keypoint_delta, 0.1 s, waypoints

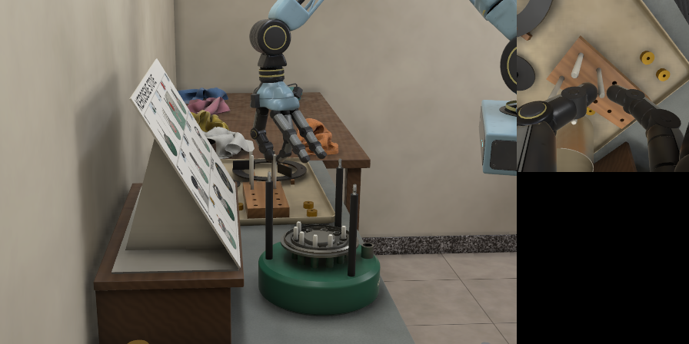R 40 447 1652, 5 100 -5, 69 -7 -72, 10, tips 0 -19 175, 30 121 160, 0 15 178, -30 124 157. Base. Camera 1369, 0 29 96, 100 0 0

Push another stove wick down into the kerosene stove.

R500500501506500492493501506t500506500i500504496m500493501r500501500 B500500500
